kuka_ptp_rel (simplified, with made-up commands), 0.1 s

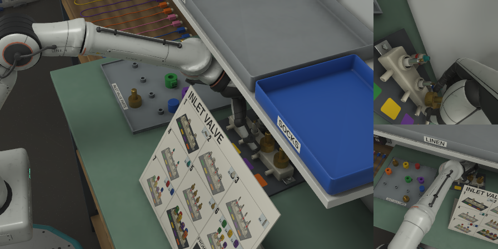R joints -1 28 85 -55 32 1, 819 -97 62, 15 -59 -80, 97 23 1, 25, tips 21 34 177, 22 99 178, 9 61 101, -14 58 89, -31 56 80. Torso joints 320. Base. Camera 407 -1131 1130, 14 72 -68, 98 -22 -3

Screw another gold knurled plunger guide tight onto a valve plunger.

PTP_REL {A1 0.14, A2 -0.26, A3 0.47, A4 0.27, A5 -0.89, A6 -0.46}
GRIP(25.0)
SET_ring({ring_x 0.1, ring_y -0.3, ring_z 1.8})
SET_little({little_x 0.3, little_y 0.1, little_z 1.4})
